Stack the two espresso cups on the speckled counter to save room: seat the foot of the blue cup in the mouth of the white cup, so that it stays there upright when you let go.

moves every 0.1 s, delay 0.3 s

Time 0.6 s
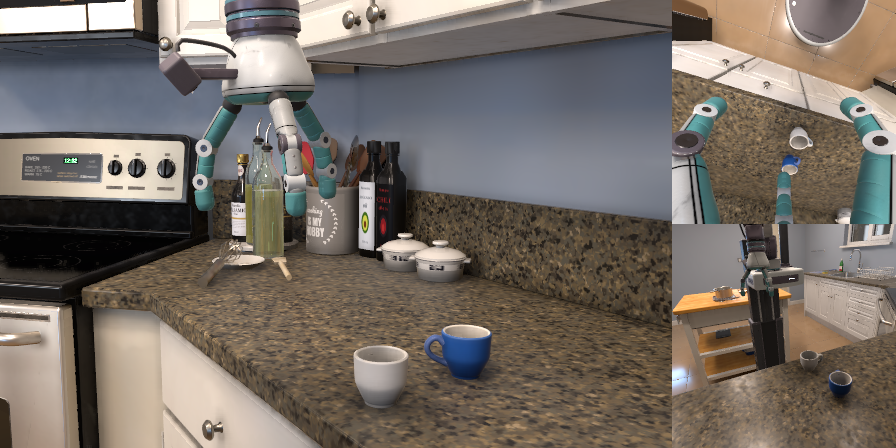C508 R489517393508600501479501598108t500439623i552530624m447530624e448417386

R524518535510530493500t500504501i494497501m506496501
R523518535511530494500t500511500i486492500m514492500
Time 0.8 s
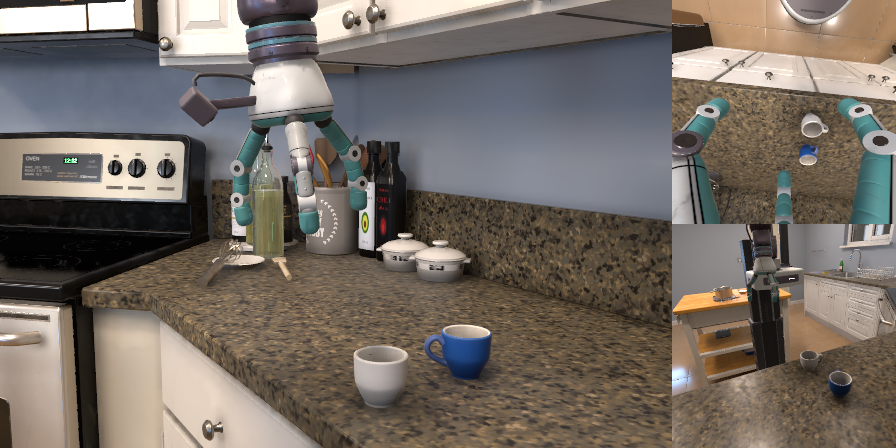C508 R495521400514599503502497600105t500440624i551530624m449529624e452420390

R522517534512530495500t500494498i510506498m490506498
R522517533513529495500m489506498
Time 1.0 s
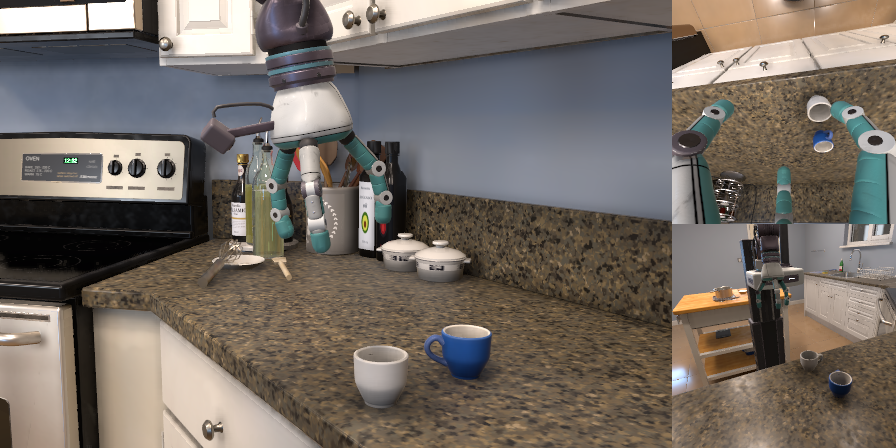C508 R500525408520598506524489597086t500447625i542524625m458524625e455424394

R522517532514529496500
R522516531515529497500
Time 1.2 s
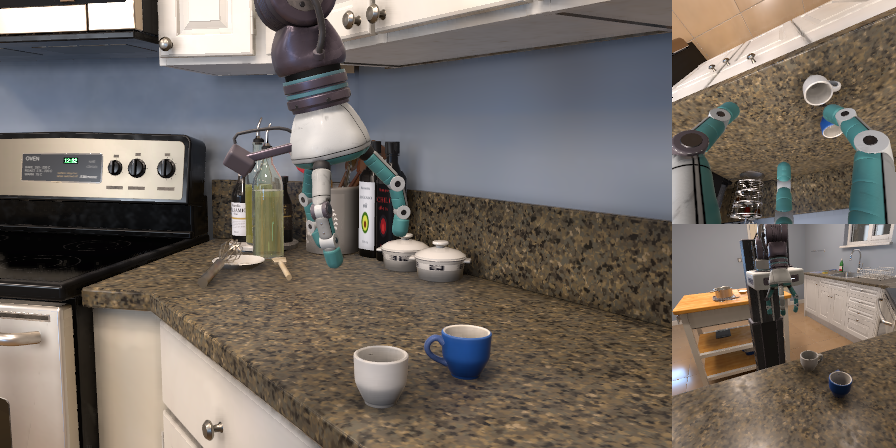C508 R506529415525596509545481587082t500449625i540523625m460523625e459428398

R521516530515528497500
R520516529516527498500
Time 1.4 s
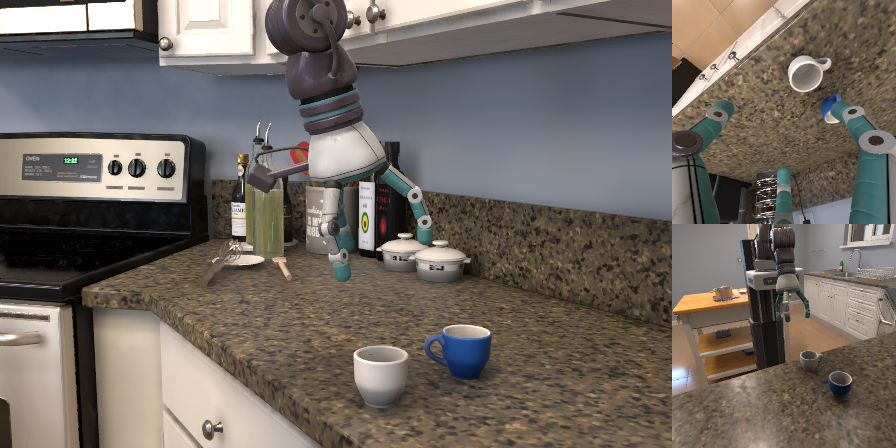C508 R511533422530595512562471573102t500442623i550529624m451529624e462433402

R520516529517528499500
R519516527518527499500
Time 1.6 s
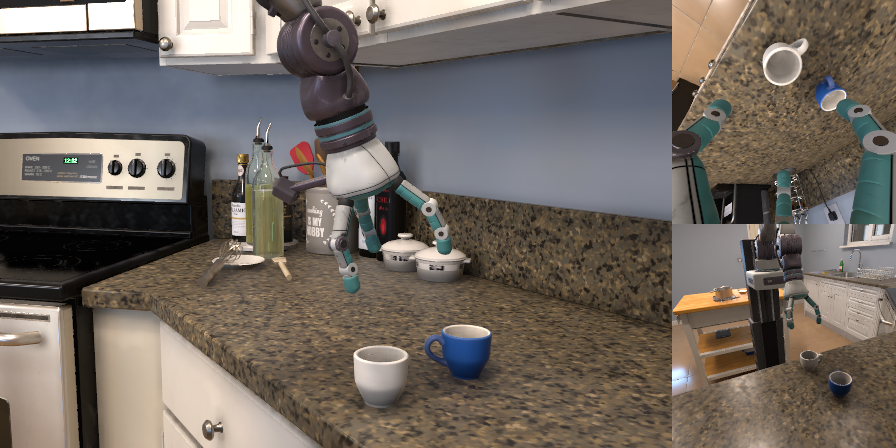C508 R516537428534593515575463555104t500441623i551530623m449529623e464438405

R519516525518527500500
R518515524519526500500
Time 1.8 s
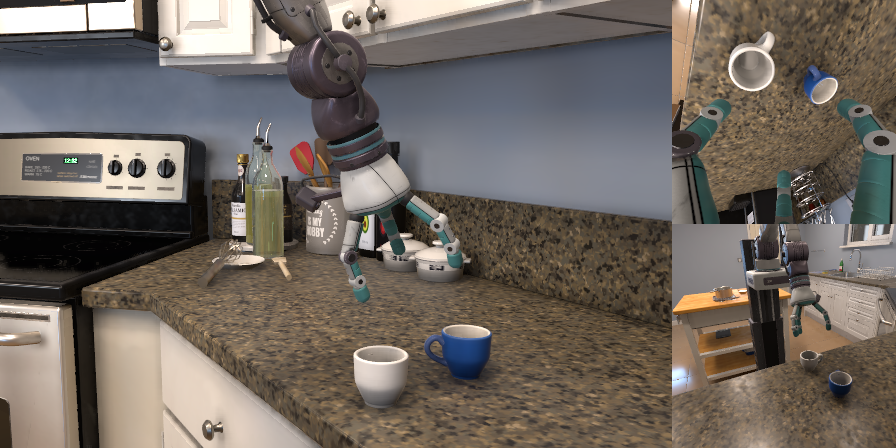C508 R520540435539590518584457533104t500441623i551530623m449529623e466444408

R517516523519526501500
R517516520520526502500
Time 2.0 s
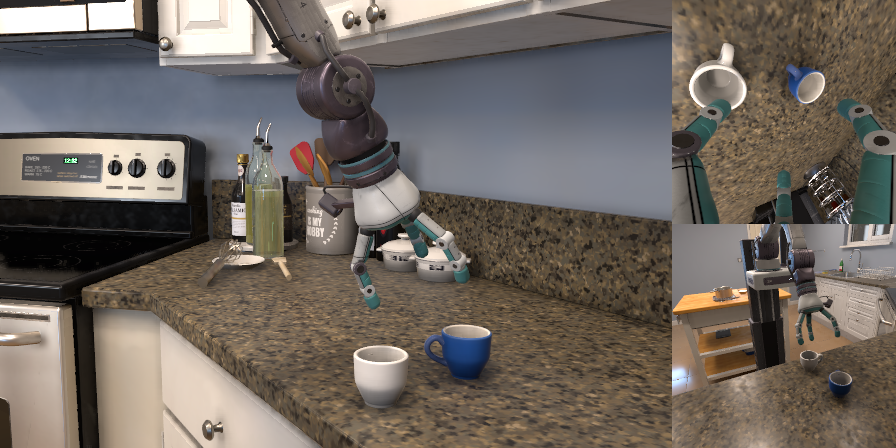C508 R525544440543588522589455510105t500441623i551530623m449529623e468450411

R515514516518523502500
R512512512516520501500
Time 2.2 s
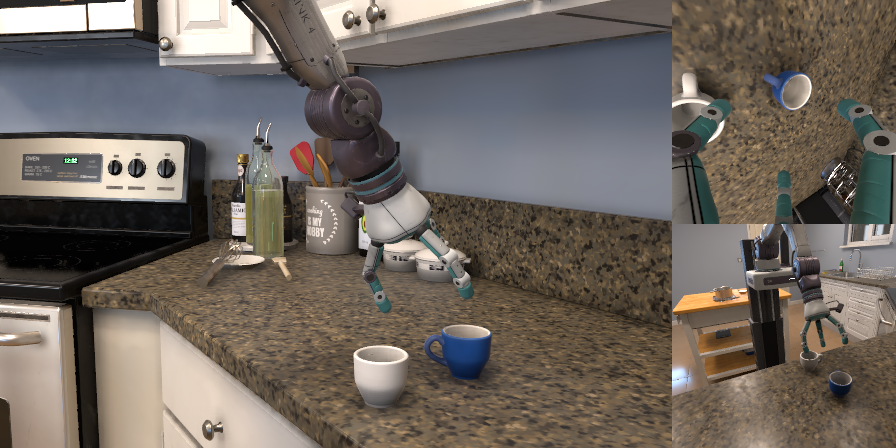C508 R529548446546585525589456486105t500441623i551530623m449529623e469456413

R508510508513516501500
R505507504510511501500
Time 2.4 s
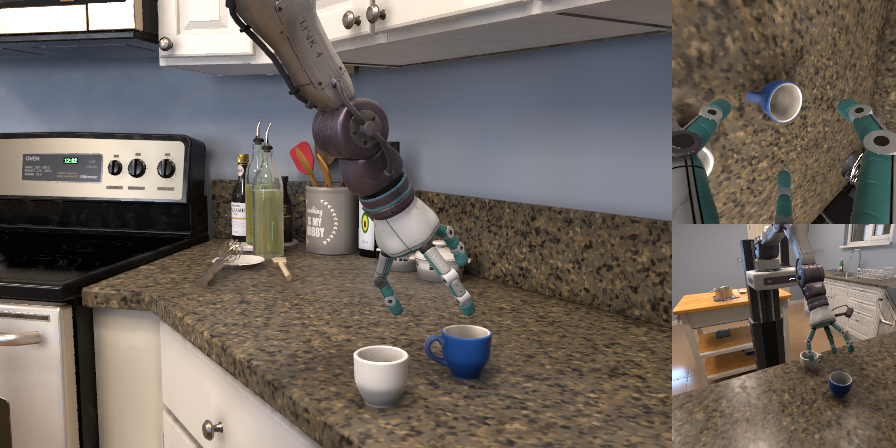C508 R533551450550582527585461465105t500441623i551530623m449529623e470462415

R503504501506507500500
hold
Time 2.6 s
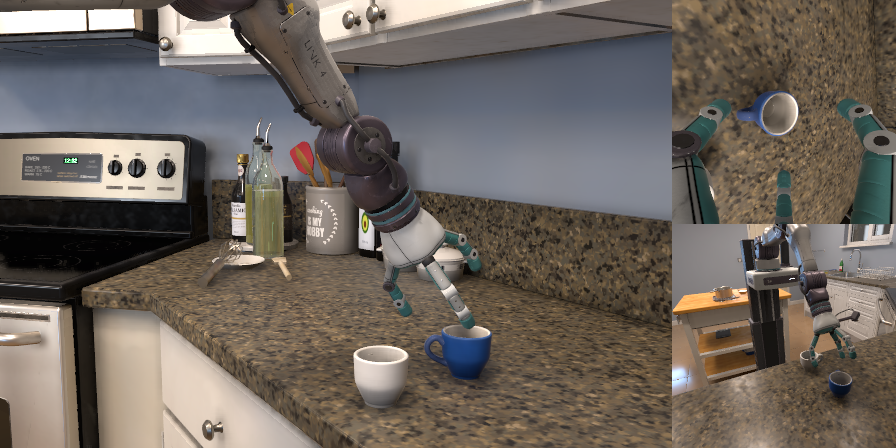C508 R535553452552580529580466450105t500441623i551530623m449529623e471465416

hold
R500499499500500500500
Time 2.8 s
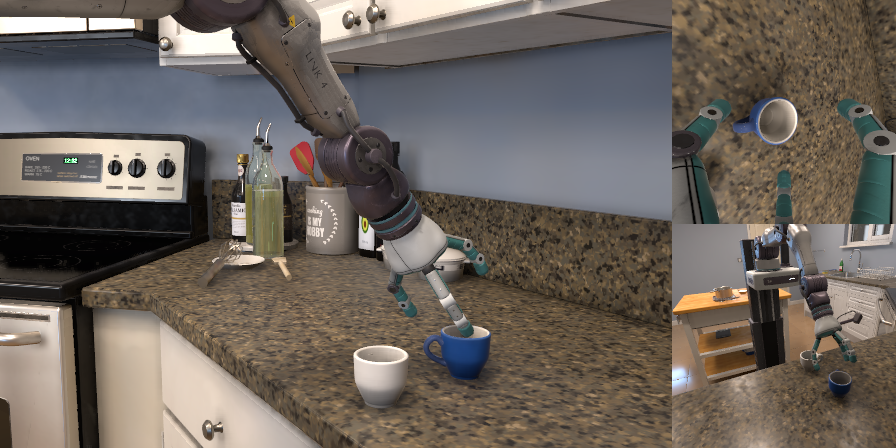C508 R535555453554579530577469444105t500441623i551530623m449529623e471467416

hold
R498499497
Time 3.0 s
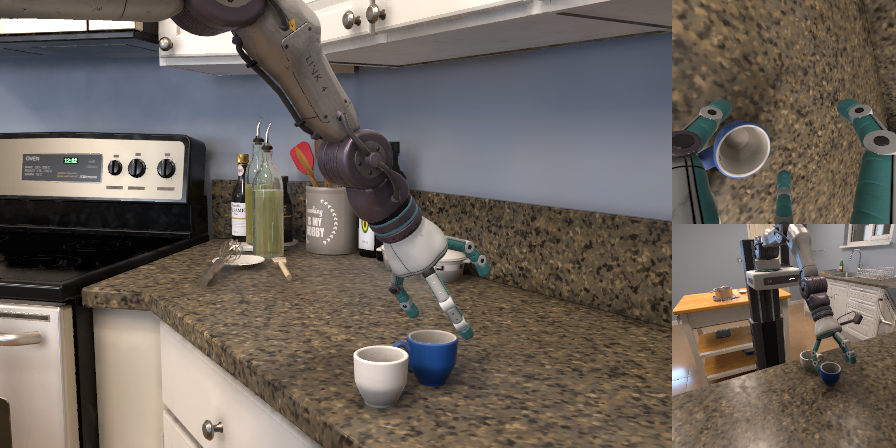C508 R536555453554579530577469444105t500441623i551530623m449529623e471467416

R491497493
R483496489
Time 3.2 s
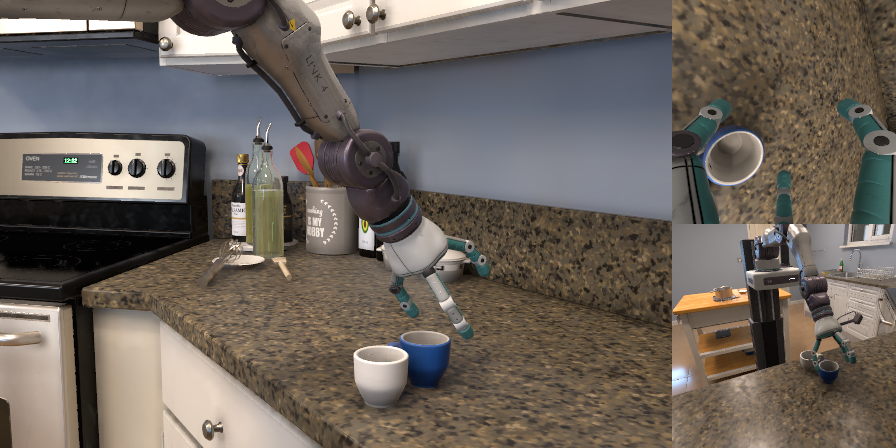C508 R536555453554579530577469444105t500441623i551530623m449529623e471467416

R477494485
R476494484
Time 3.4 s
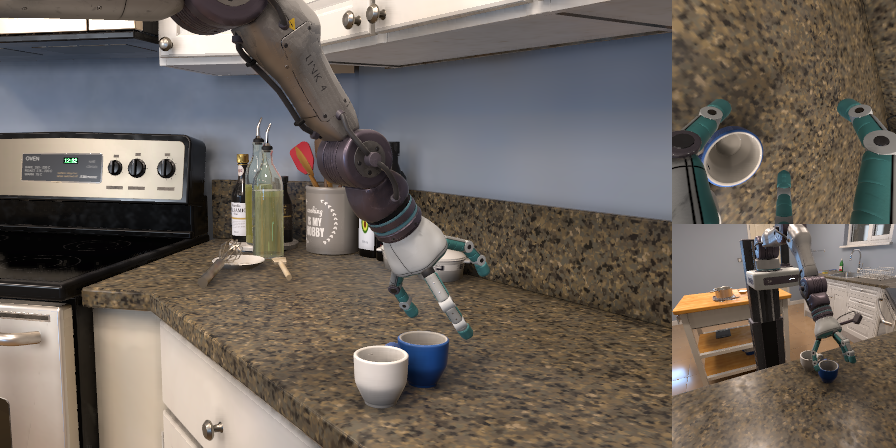C508 R534554452554579530577469444105t500441623i551530623m449529623e471466416

R481498486
R488501491
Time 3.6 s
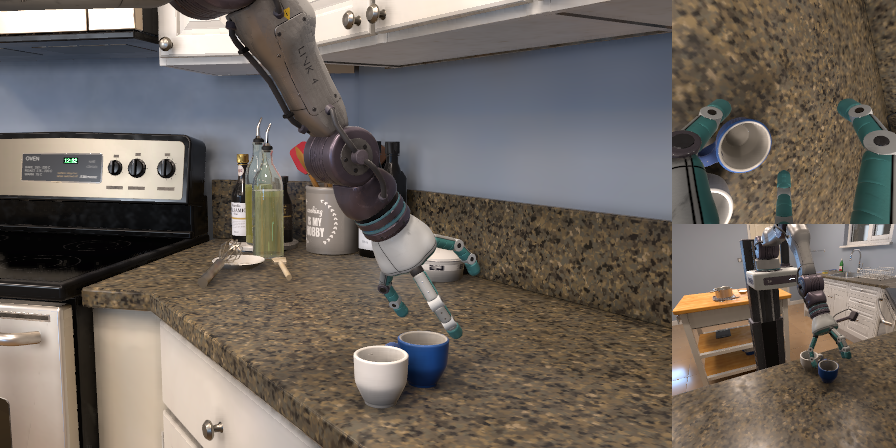C508 R529553449554579530577469444105t500441623i551530623m449529623e470461415

R494501495
hold
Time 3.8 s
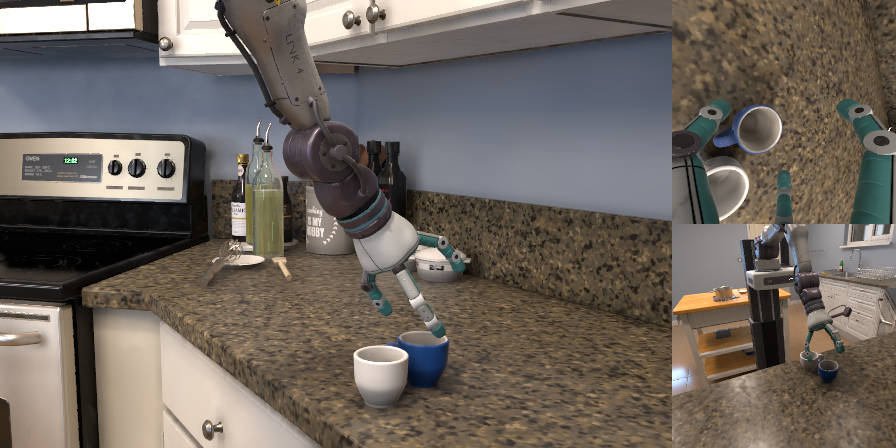C508 R525552446554578530576469444105t500441623i551530623m449529623e469458415

hold
hold
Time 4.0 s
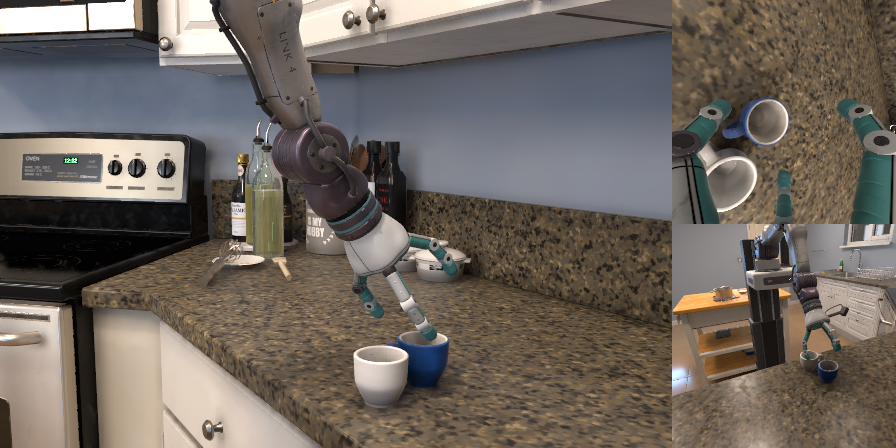C508 R523553445554579530577469444105t500441623i551530623m449529623e469457415

hold
hold
R499499497
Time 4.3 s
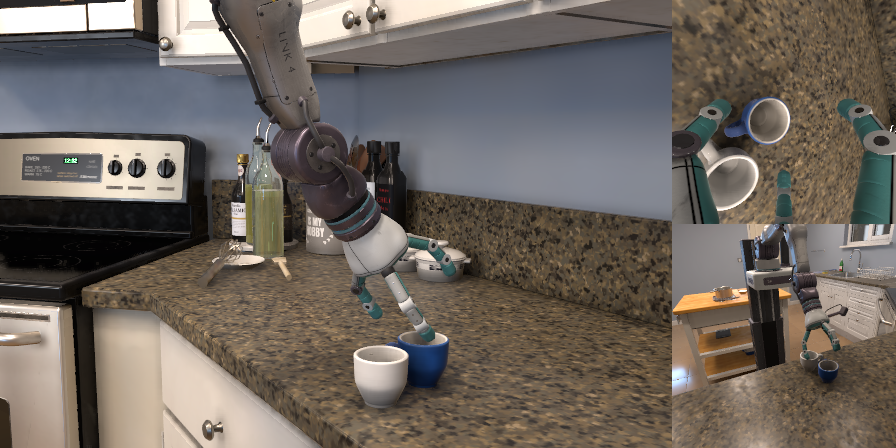C508 R523553445554579530577469444105t500441623i551530623m449529623e469457415

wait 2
R501501499t500501500m501499500
R503507501t500513500i490494500m510494500
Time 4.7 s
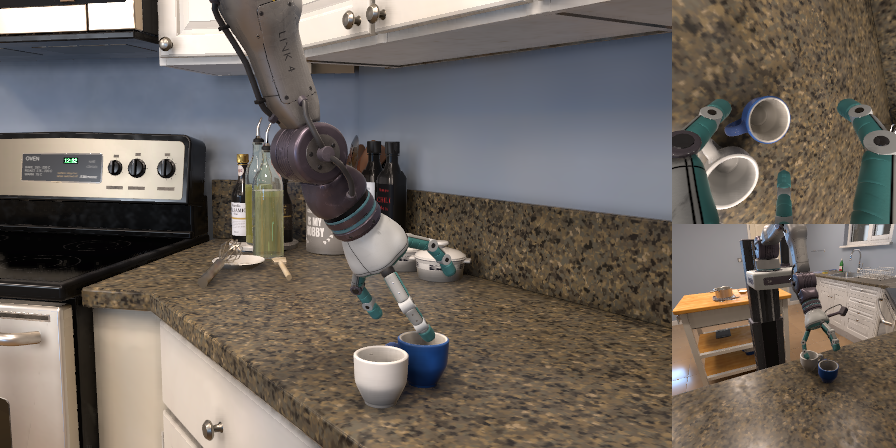C508 R523553445554579530577469444105t500441623i551530623m449529623e469457414

R506515503
R508518504i490495500m510494500
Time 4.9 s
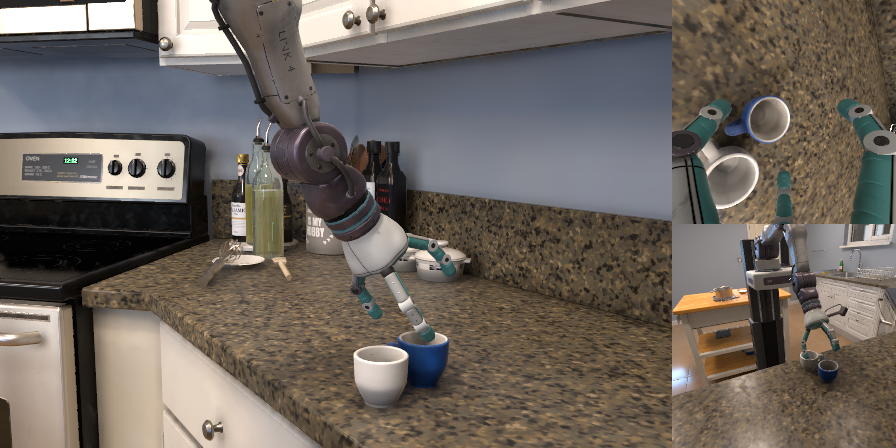C508 R523553445554579530577469444104t500441623i551530623m449529623e469457415

R509518504t500504500i490494500m510494500
R507514503t500503500i490494500m510494500
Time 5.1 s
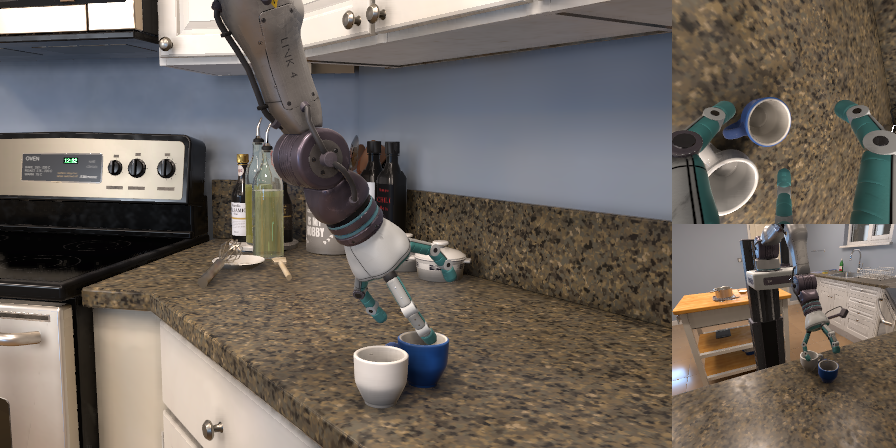C508 R525556446554579530577469444087t500451623i544526623m456525623e470461415

R505508502t500504500i492495500m504498500
R502503500t500506500m504498500
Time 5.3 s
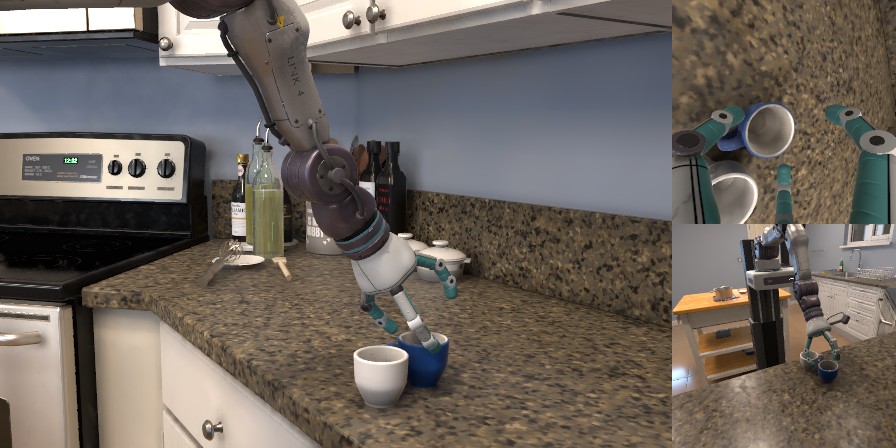C508 R527560447554579530577469444077t500454623i540523623m461522623e471466416

Rt500508500
Rt500499500i495497499m506496499
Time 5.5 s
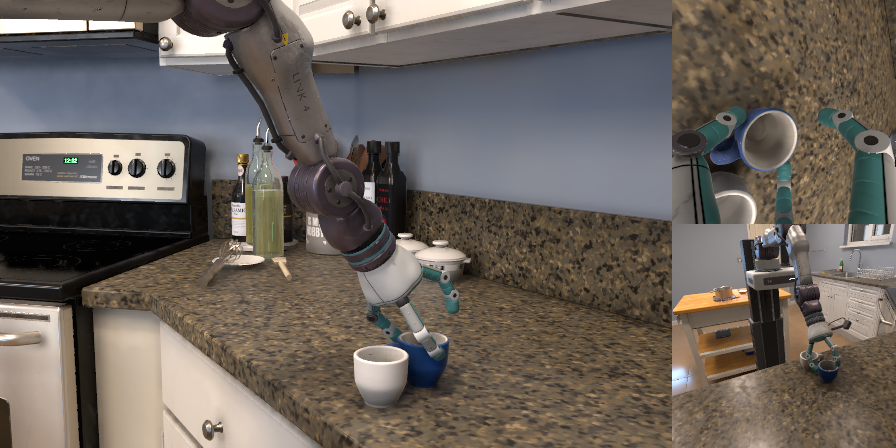C508 R528563448554579530577469444068t500456623i534519623m466520623e471468416

Rt500503499i489494497m513493497
Rt500507499i486492496m517490496
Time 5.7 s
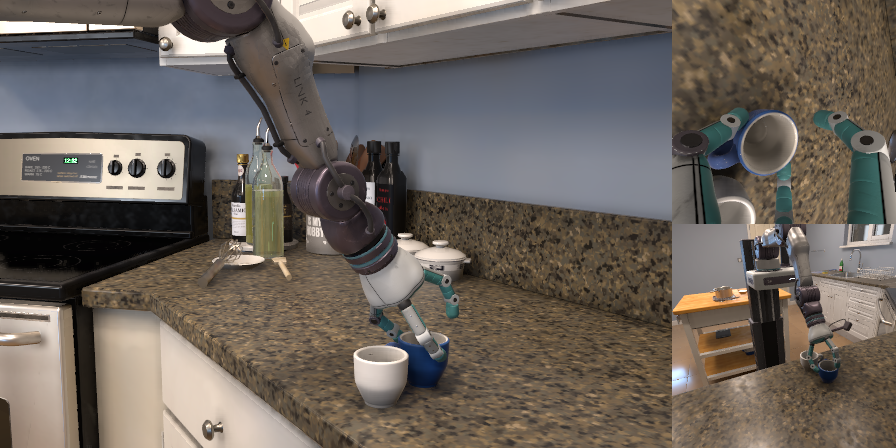C508 R528563448554579530577469444065t500459623i532518623m466520623e471469416

Rt500510499m513493497
Rt500516498i490494498m515491497
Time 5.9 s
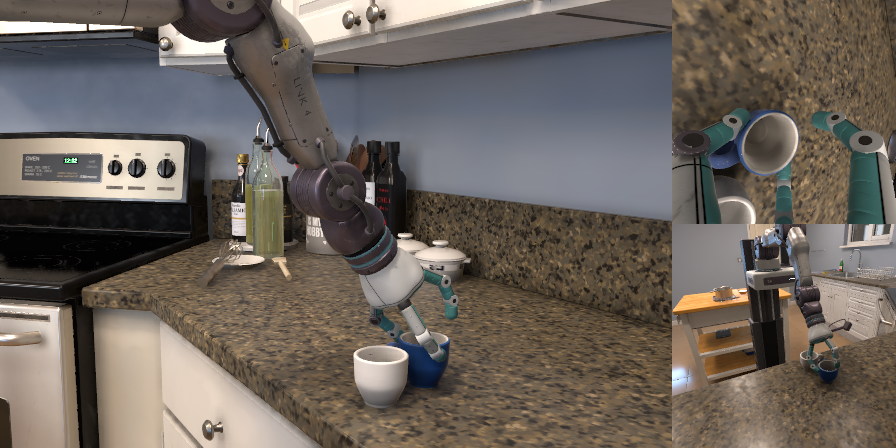C508 R528563448554579530577469444061t500457623i528516622m469518623e471469416

Ri494497499m514491497
Rt500513499i498499500m513491497
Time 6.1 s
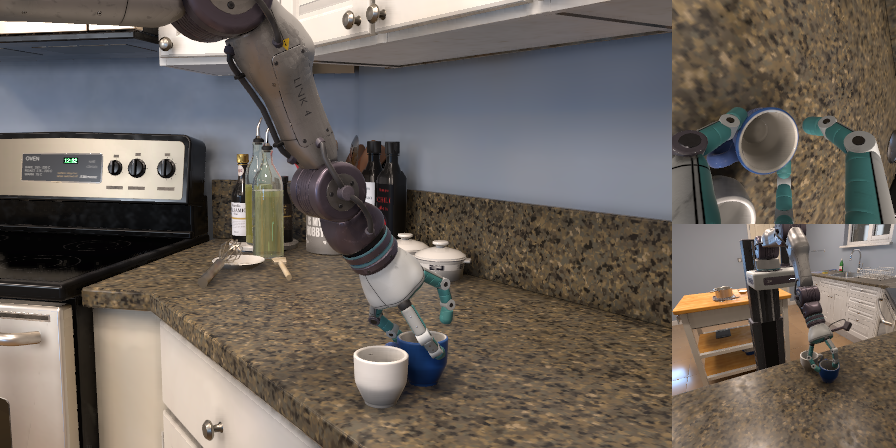C508 R528563448554579530577469444053t500456623i519511620m470517623e471469416

Rt500510499i503502501m511492497
Rt500507499i506504502m508494498
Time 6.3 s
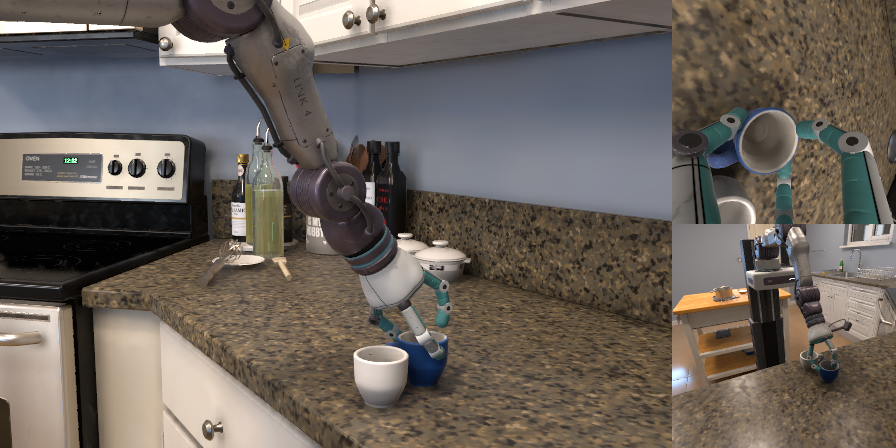C508 R528563448554579530577469444050t500458623i515509619m470518623e471469416

Rt500505500i508504503m506495499
Rt500504500i507504502m505496499
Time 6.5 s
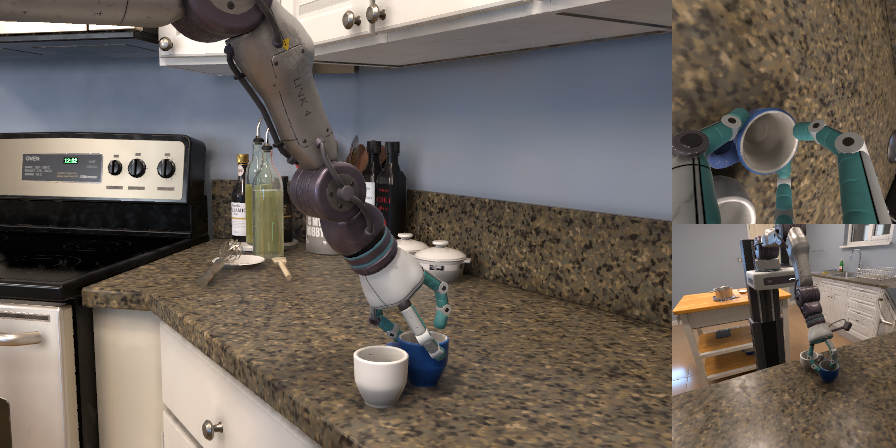C508 R528563448554579530577469444050t500458623i515509620m469518623e471469416

Rt500505500i504502501m506495499
Rt500509499i499499499m508493498
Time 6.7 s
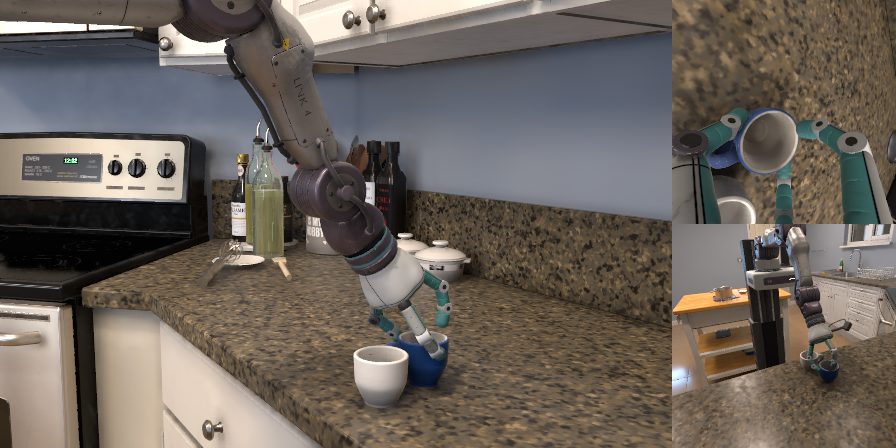C508 R528563448554579530577469444054t500457623i520511621m469518623e471469416

Rt500513499i493496498m512491497
R500498499t500515498i491495497m515489496
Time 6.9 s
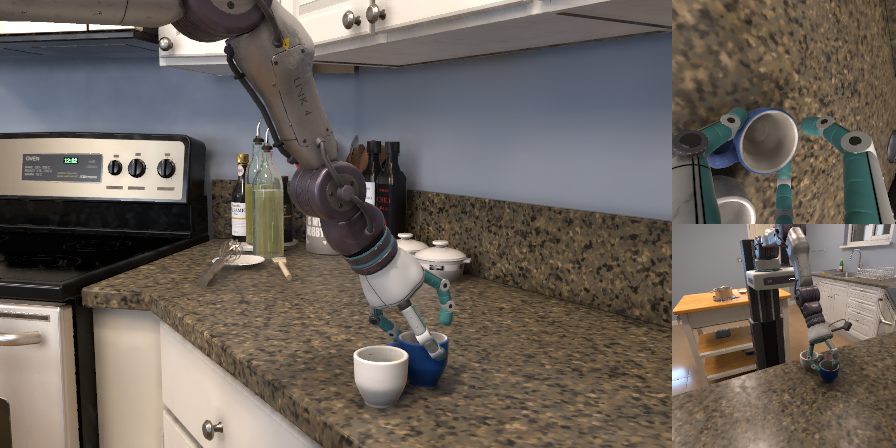C508 R528563448554579530577469444057t500457623i523513622m469518623e471469416

R499492498m516488495
R498483497t500513498m516488495
R496474494500501500500m516488495
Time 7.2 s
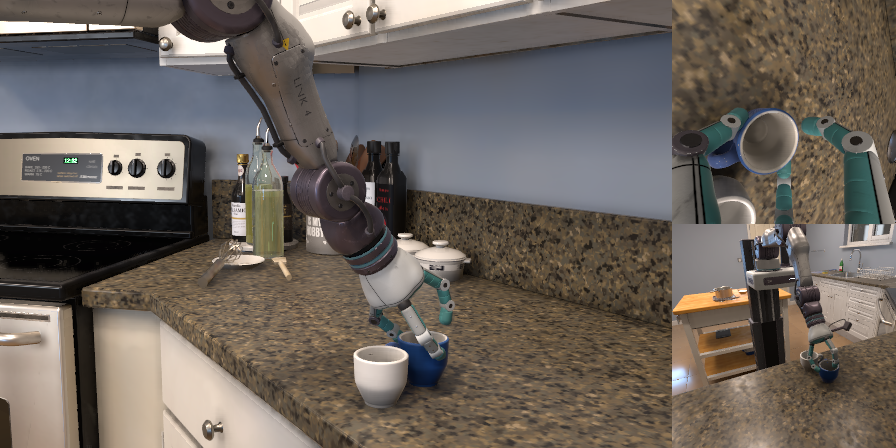C508 R528563448554579530577469444053t500458623i519511621m469518623e471469416

R493468490500502501500m516488495
R487466483501503502500m515488495
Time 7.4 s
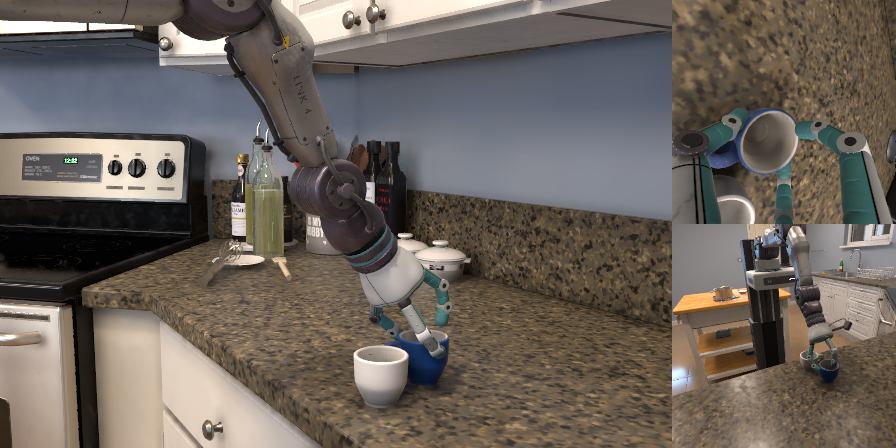C508 R528561448554579530577469444050t500458623i515509619m469518623e471465416

R482469477501504502500m515488495
R479480473501505503500m515488495
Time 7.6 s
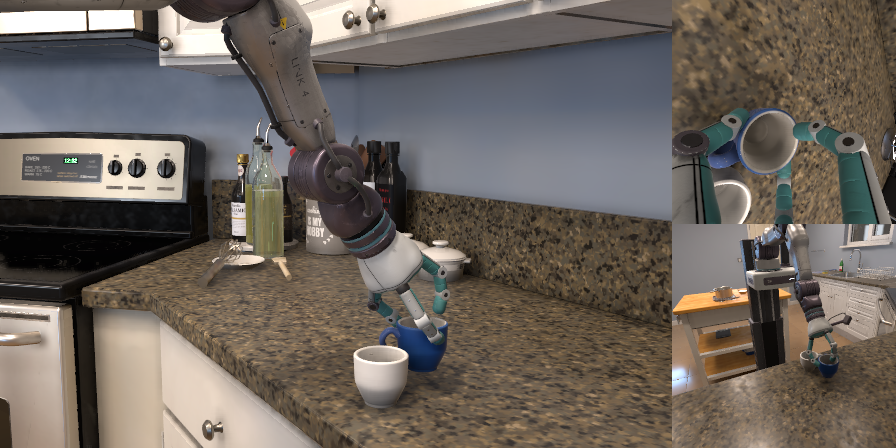C508 R527555446554579530576469443049t500458623i514508619m469518623e470458414

R480493473500505503500m515488495
R485502479500504502500m515488495
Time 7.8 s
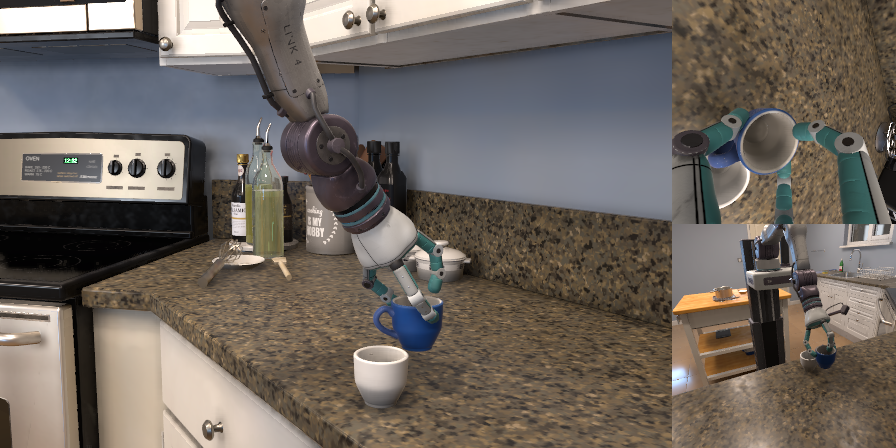C508 R524547443554579529575470441049t500458623i514508619m469518623e468450412

R490506486m515488495
R495504492500501501500m515487495
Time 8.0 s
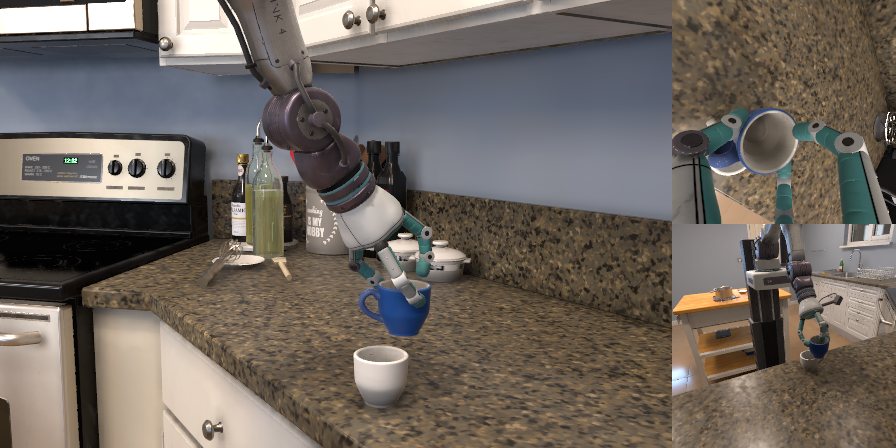C508 R519544437553580527573472438049t500458623i514508619m469518623e467446410

R498501496500501501500m515487495
Rm515487495
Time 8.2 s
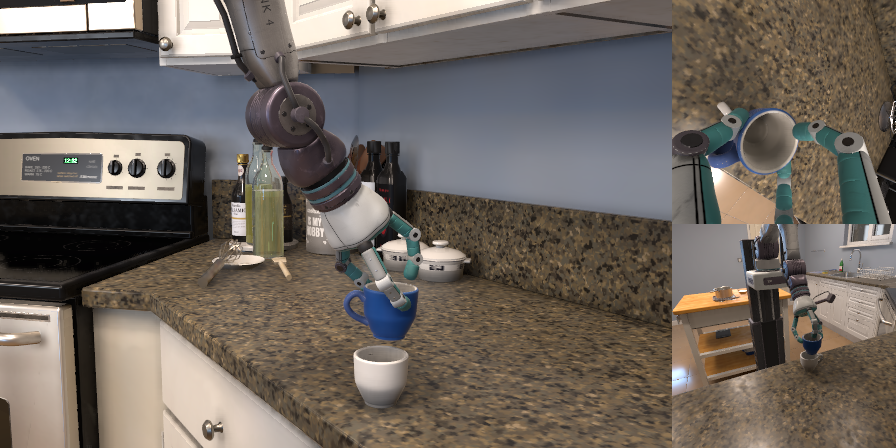C508 R516545433553581526572473436049t500458623i514508619m469518623e467446409

Rm514487495
R500500499m514487495
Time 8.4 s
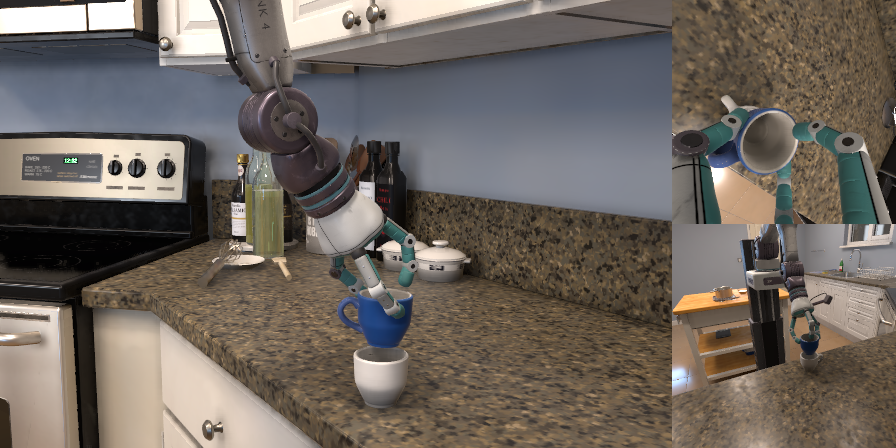C508 R515546432553581525572473436049t500458623i514508619m469518623e467446409

R500506499m514487495
R499511499m514487495
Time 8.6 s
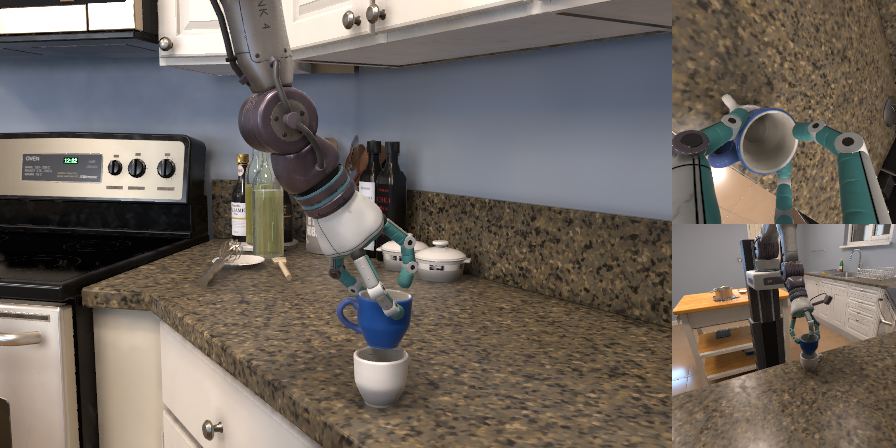C508 R515546432553581525572474436049t500458623i514508619m469518623e467446409

R499512499m514487495
R500510499m514486496
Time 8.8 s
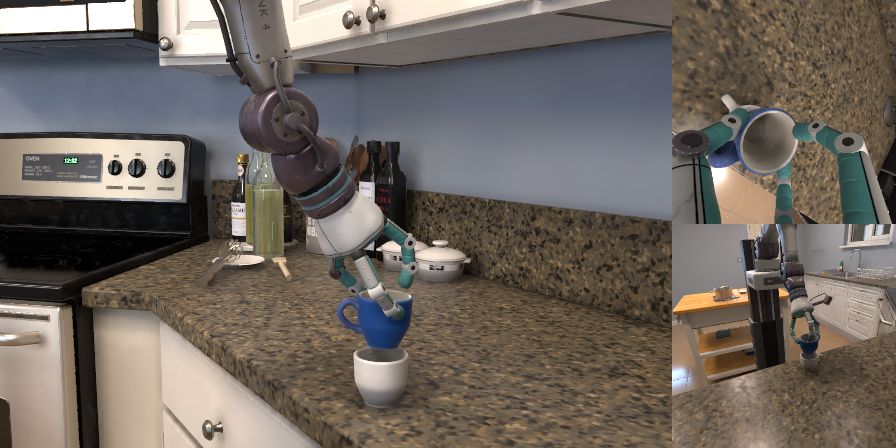C508 R515547432553581525572474436049t500458623i514508619m469518623e468447409

R499508499m514486496
R499505498m514486495
